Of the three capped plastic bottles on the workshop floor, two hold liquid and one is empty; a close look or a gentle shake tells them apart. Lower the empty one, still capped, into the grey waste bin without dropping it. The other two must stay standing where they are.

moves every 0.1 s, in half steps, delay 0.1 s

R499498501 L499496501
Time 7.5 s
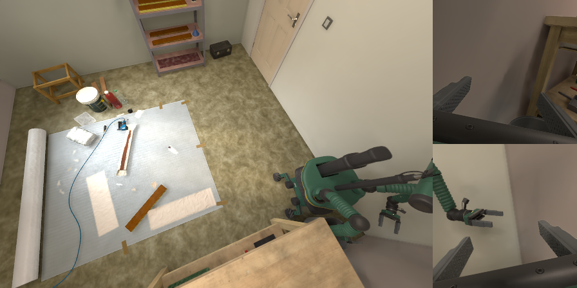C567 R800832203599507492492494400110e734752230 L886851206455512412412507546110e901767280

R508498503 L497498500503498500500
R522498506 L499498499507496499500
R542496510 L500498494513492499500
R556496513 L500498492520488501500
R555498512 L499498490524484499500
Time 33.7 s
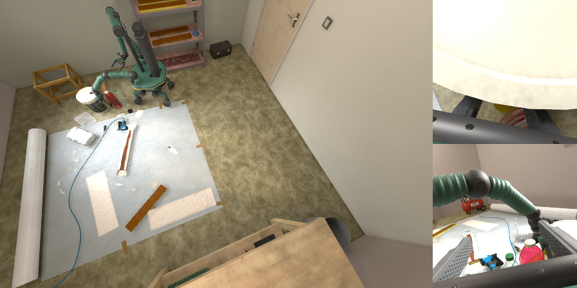C567 R170886690468507406405494532110e212805756 L094974617477597505524500597058e172864633

hold
L501498501500500500496
hold
L500498500500500500496
hold
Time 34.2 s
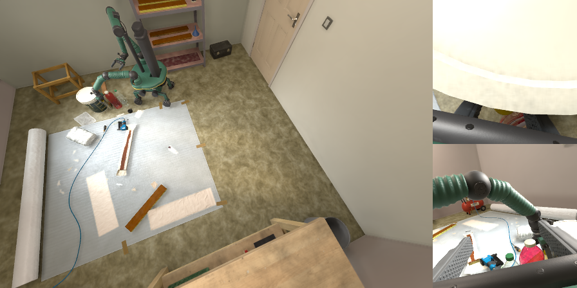C567 R170886690468507406405494532110e212805757 L094975617477597505524500597054e172864633

L501498499500500500496
hold
L501498501500500500496
hold
L500498500500500500496
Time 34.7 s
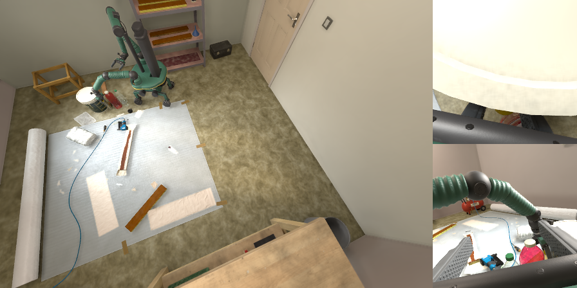C567 R170886690468507406405494532110e212805757 L094975617477597505524500597043e172864633

L501498499
L501498499501500501496
hold
L501498499500500500496
hold
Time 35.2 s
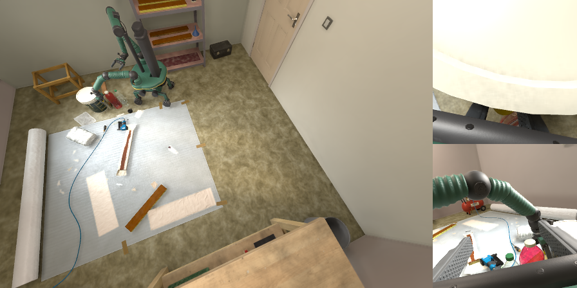C567 R170886690468507406405494532110e212805757 L094975617477597505524500597037e172864632

L501498501500500500496
hold
L500498500500500500506
hold
hold
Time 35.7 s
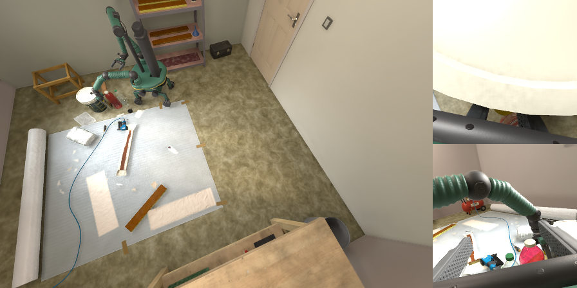C567 R170886690468507406405494532110e212805757 L094975617477597505524500597035e172864633

hold
hold
hold
L501496499
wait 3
L506486497
L510472493
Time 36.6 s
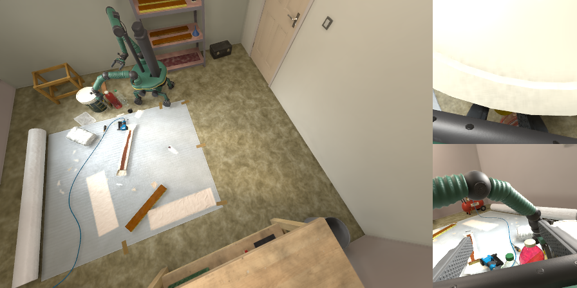C567 R170886690468507406405494532110e212805757 L094975616477597505524501597035e172864633

L512462489
L513456488
L519442485
L523428481
L525412480
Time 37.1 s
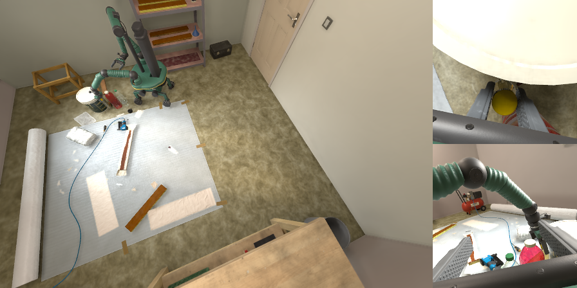C567 R170886690468507405405494532110e212805757 L097965614477597505524501597035e173853632

L523402481501500499500
L520396486501502499500
L514394492501504501500
L507392499501506501500
L506392503501508501500
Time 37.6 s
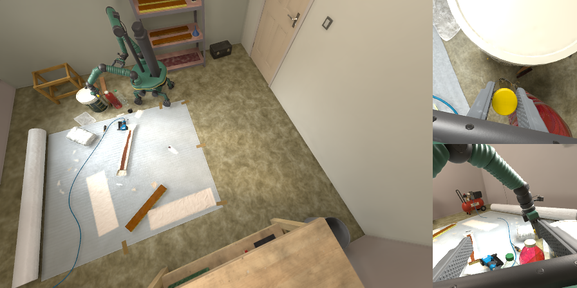C567 R170886690468507405405494532110e212805757 L102942610476597506525500597035e181832632

L504392507501508501500
L504392510503508503500
L508396517503506503500
L513400529503508503500
L520406542501510501500
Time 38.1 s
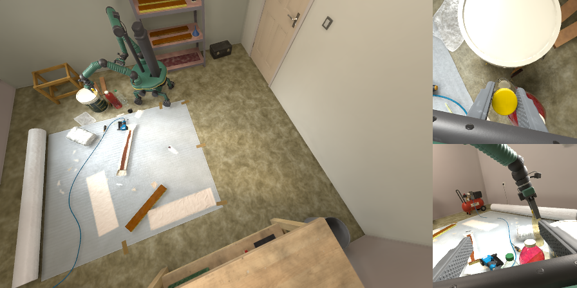C567 R170886690468507405405494532110e212805757 L103914612474596508531500595035e190818634

L525412553503510503500
L529422566504512504500
L533432576504516504500
L536446585504516504500
L540456589504516504500
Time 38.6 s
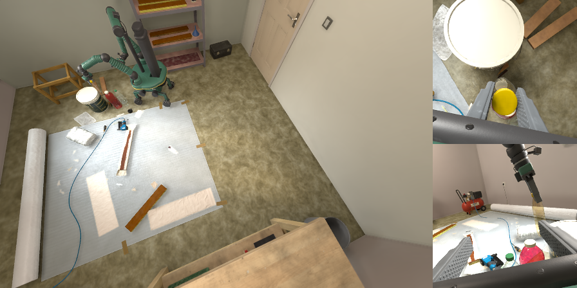C567 R170885690468507405405494532110e211805757 L110889628471595514542500591035e203806640

L542462592504516504500
L541466593504514504500
L541470593504514504500
L542472592504514504500
L538472585504514504500
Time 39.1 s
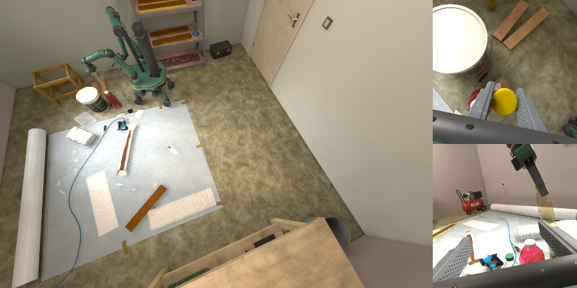C567 R170886690468507405405494532110e211805757 L120880653469593520554500584035e217797646

L533476573504512504500
L525482553503508503500
L517488536501506501500
L508492517
hold
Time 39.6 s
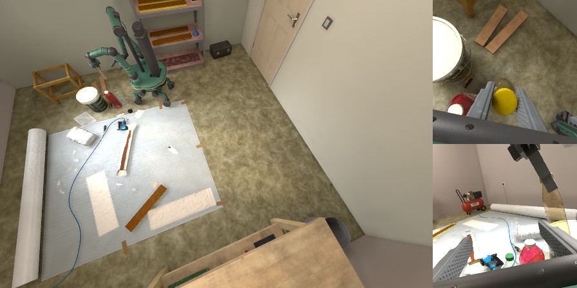C567 R170885690468507405405494532110e212805756 L128875669468591525561500580035e226794648

L501498499
hold
hold
B498501502
B493505509
B486510519
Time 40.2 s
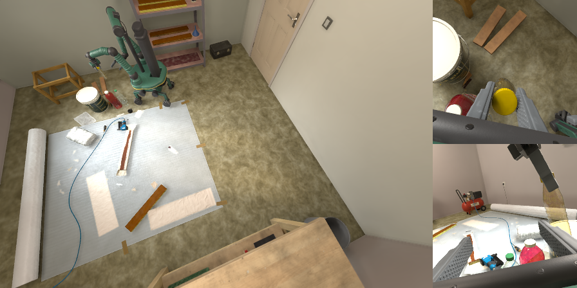C567 R170886690468507405405494531110e212805756 L128874670468591525561500579035e227794647

B478515529
B471520538
B464524546
B458527553
B453530560
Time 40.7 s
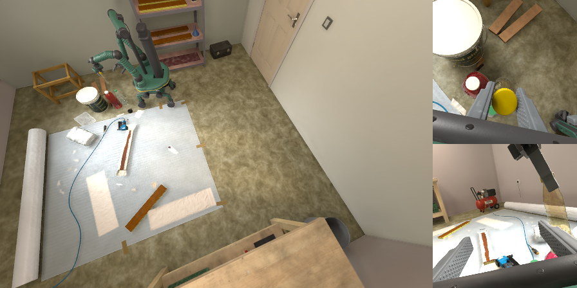C567 R184886668480507402402494519110e217805739 L145875644465591521551500586035e246794633

B449532565
B446534569
B444535572
B442536573
B442535573
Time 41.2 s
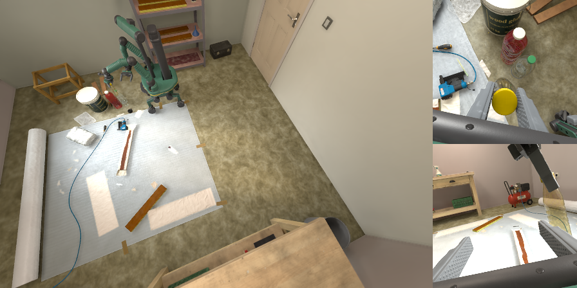C567 R217885634503507400400494497110e236805708 L185874602461591513530499595035e290794612

B444534571
B447533568
B450532564
B455529558
B460526552
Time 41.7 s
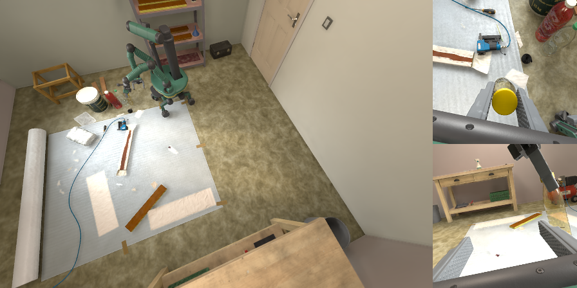C567 R271885603532507406406494468110e263805681 L249874562459591501501499600035e341794603

B466522544
B472518536
B479514527
B487509517
hold
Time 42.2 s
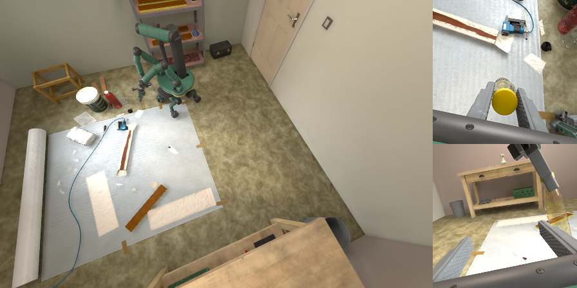C567 R303885593546507412412494453110e282805669 L288874549459591494485500599035e371794604

hold
hold
hold
hold
hold
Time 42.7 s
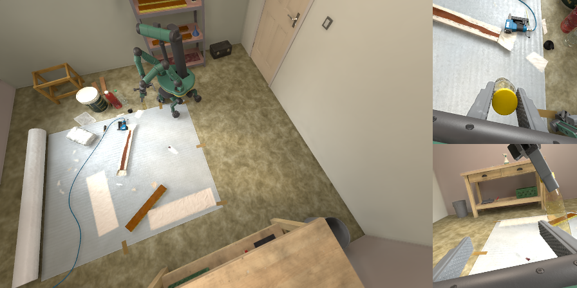C567 R305885593547507412412494452110e284805668 L290874549460591494484500599035e373794605

hold
hold
B500501501
B501504502
B502508502
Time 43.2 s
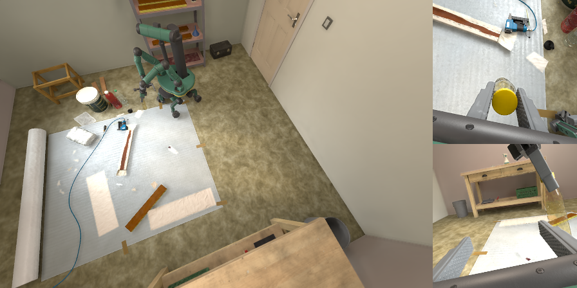C567 R305885592548507412413494452110e284805668 L291874548460591494484500599035e374794604

B503512503
B504515505
B505518506
B505522507
B506525508
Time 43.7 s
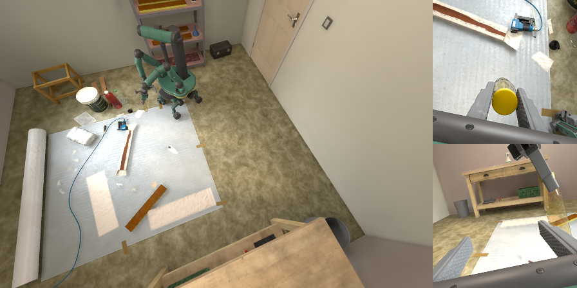C567 R310885584549507413413494450110e288805660 L297874540460591493482500598035e378794598

B507528510
B507531511
B508535512
B509538513
B510541513
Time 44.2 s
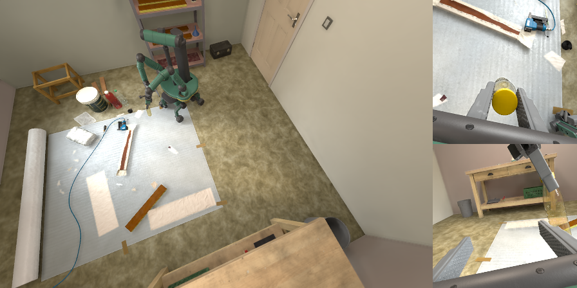C567 R323885566553507415415494447110e297805643 L312874522460591491478500598035e389794584

B510543514
B511545515
B511548516
B512551517
B512554517
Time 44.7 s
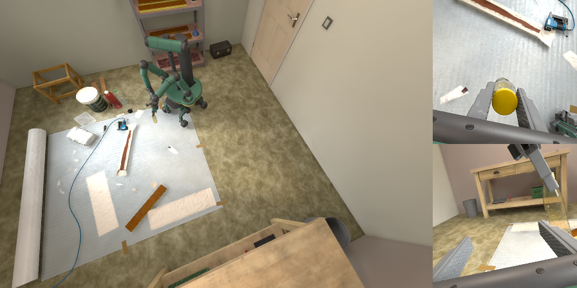C567 R343885542558507419419494442110e311805617 L334874497461591489472500596035e407794564

B513556518
B514558519
B514559520
B514561521
B514564521
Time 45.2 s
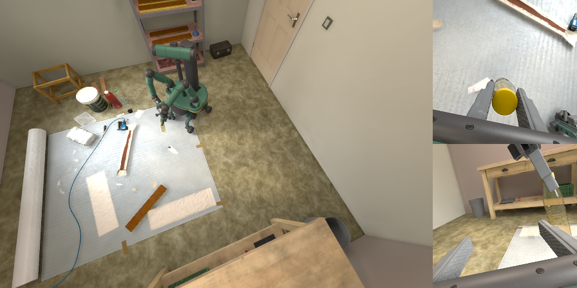C567 R370885512563507423423494436110e332805585 L364874466462591486465500594035e431794539

B515566521
B515567522
B516568523
B516569523
B516570523
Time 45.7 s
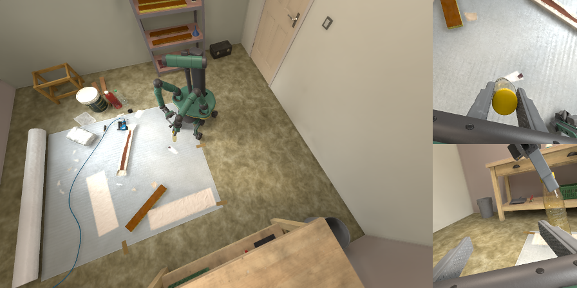C567 R403885480570507429429494430110e359805551 L402874434463591483457500590035e462794513

B516570523
B516571524
B516572524
B516573524
B517573524
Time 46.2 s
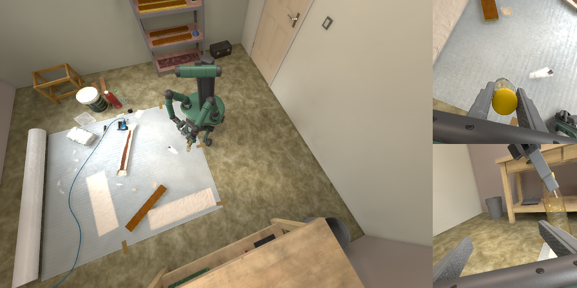C567 R442885450576507436436494424110e392805516 L445874404465591480449499586035e498794489

B517573524
B516572524
B516572524
B516572524
B516571523
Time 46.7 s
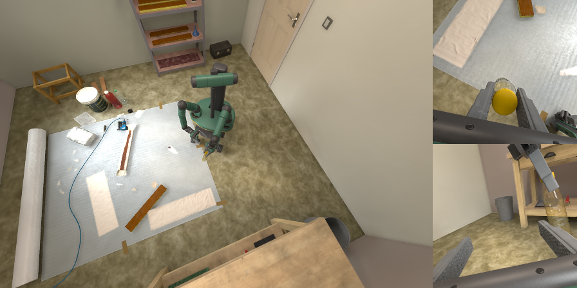C567 R485885423582507443443494418110e428805484 L492874377467591476441500581035e536794467

B516570523
B516569523
B516568523
B516567522
B515565521
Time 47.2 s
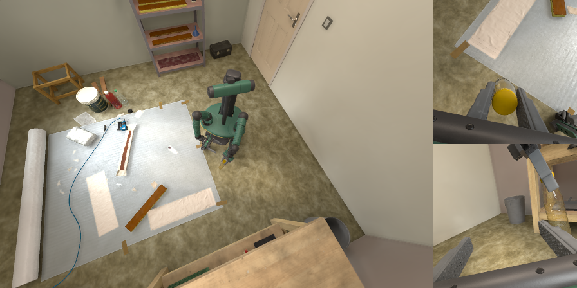C567 R527886400587507451451494413110e466805456 L538875355469591474434499575035e575794449

B514564521
B514562521
B514560520
B513558519
B513556519
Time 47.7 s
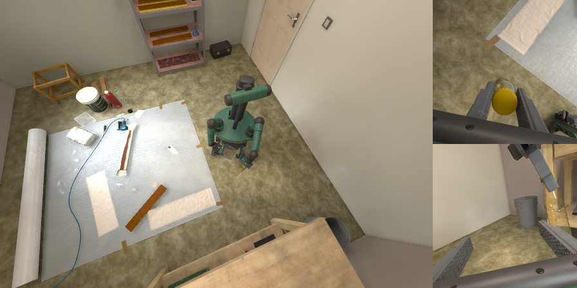C567 R567886384590507458458494409110e502805434 L582875340471591471428499570035e612794436

B513554518
B512551517
B511549516
B511546515
B510543514
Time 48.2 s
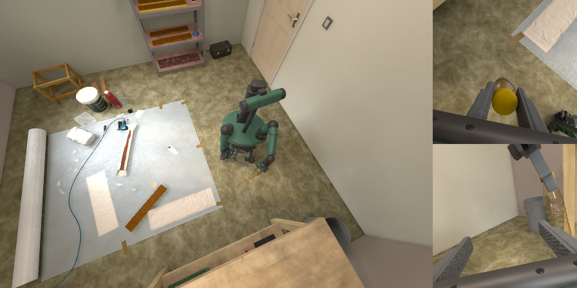C567 R602886373593507464464494407110e534805418 L619874330473591469424499565035e643794427

B510541514
B509538513
B508535511
B507531510
B507528510
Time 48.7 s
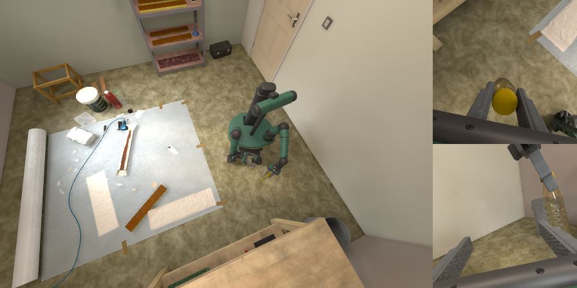C567 R627886366595507468469494405110e558805408 L647875324475591468421499561035e667794422

B506525509
B505522507
B505519506
B504516505
B503512504
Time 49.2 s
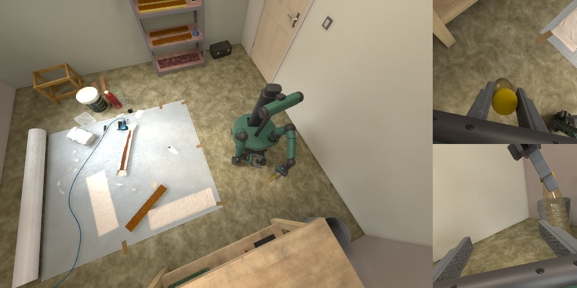C567 R643886362595507471472494404110e573805402 L663875321476591467419499559035e682794420

B502508503
B501505502
hold
hold
hold
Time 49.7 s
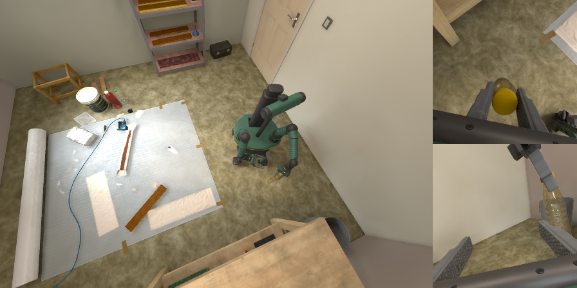C567 R647886362596507472472494404110e578805400 L668875321476591467419499558035e686794419

hold
B502503500
B506508500
B510513501
B514518501
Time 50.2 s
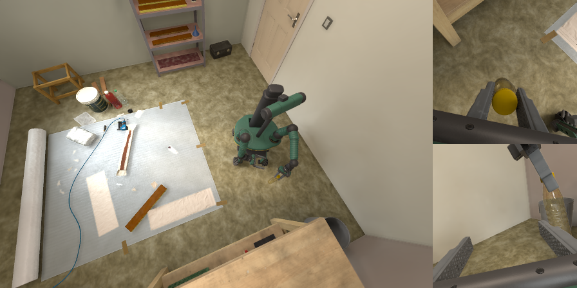C567 R648886361596507472472494404110e580805399 L669874319476591467419500558035e688794418

B518522501
B521526501
B524531501
B527535501
B530539501
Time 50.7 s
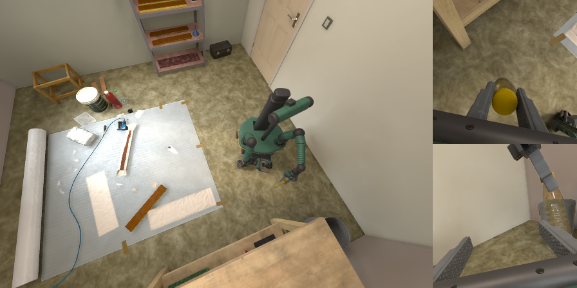C567 R661886350596507472473494404110e593805388 L682874309476591467418500558035e701794408

B533542501
B536545502
B538548502
B540550502
B541552502
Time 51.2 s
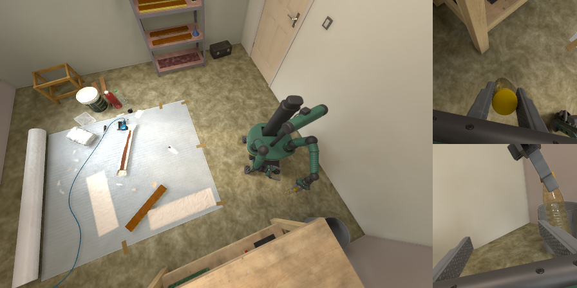C567 R686886331596507473473494404110e617805369 L707875290477591467418500557035e725794389

B542554502
B543556502
B544556502
B544556502
B544556502
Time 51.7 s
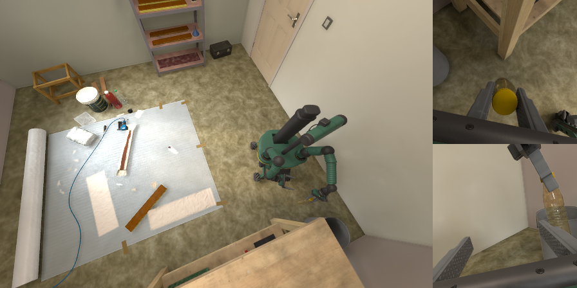C567 R720886305596507474474494404110e648805345 L742875264477591467417500557035e756794366

B544555502
B543554502
B541553502
B540551502
B538549502
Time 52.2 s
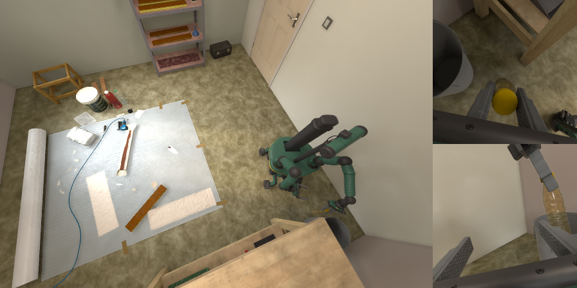C567 R752886281596507475475494403110e679805320 L774875241477591467417499556035e787794342

B536546502
B534543502
B531539502
B528536501
B525532501
